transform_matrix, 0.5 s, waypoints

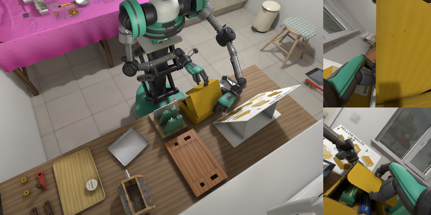R 447 27 981, 62 7 -78, 77 8 63, 53, tips 15 12 125, 24 81 125, 6 80 125, -10 40 66, -21 39 60. L 595 56 858, 10 -40 -91, -22 88 -41, 0, tips 15 -43 124, 23 -49 125, 6 -49 125, -10 -42 60, -22 -40 55. Base. Camera 969 -570 1883, -46 29 -84, 49 87 3
right matrix: -0.107 0.774 0.624 0.447 0.994 0.083 0.067 0.027 0.000 0.628 -0.779 0.981; gripper: 0.053; thumb: 0.015 0.012 0.125; index: 0.024 0.081 0.125; middle: 0.006 0.080 0.125; ring: -0.010 0.040 0.066; little: -0.021 0.039 0.060
left matrix: -0.971 -0.218 0.101 0.595 -0.240 0.885 -0.400 0.056 -0.003 -0.413 -0.911 0.858; gripper: 0.000; thumb: 0.015 -0.043 0.124; index: 0.023 -0.049 0.125; middle: 0.006 -0.049 0.125; ring: -0.010 -0.042 0.060; little: -0.022 -0.040 0.055
base: 0.000 0.000 0.000

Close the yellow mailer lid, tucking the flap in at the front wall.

right matrix: -0.112 0.582 0.806 0.452 0.994 0.067 0.089 0.028 -0.002 0.811 -0.586 0.976; gripper: 0.074; thumb: 0.015 0.004 0.125; index: 0.024 0.089 0.125; middle: 0.007 0.095 0.126
left matrix: -0.970 -0.220 0.102 0.593 -0.242 0.883 -0.401 0.055 -0.002 -0.414 -0.910 0.856; thumb: 0.017 -0.061 0.117; index: 0.021 -0.041 0.122; middle: 0.005 -0.042 0.120; ring: -0.011 -0.042 0.059; little: -0.022 -0.040 0.054
